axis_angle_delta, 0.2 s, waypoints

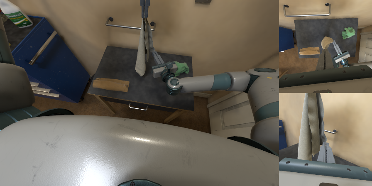R 603 -10 995, 90 42 -14, 43 -90 0, 2. L 580 59 1226, 9 1 -100, 10 -100 0, 2. Base. Camera 116 9 1472, 41 6 -91, 15 -99 0

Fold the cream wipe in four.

right position: 0.0 -1.3 0.3; rotation: 0.00 0.01 1.00 9.5; gripper: 0.3
left position: 0.0 0.7 -0.3; rotation: -0.07 -0.08 -0.99 6.0; gripper: 0.3
base: 0.0 0.0 0.0
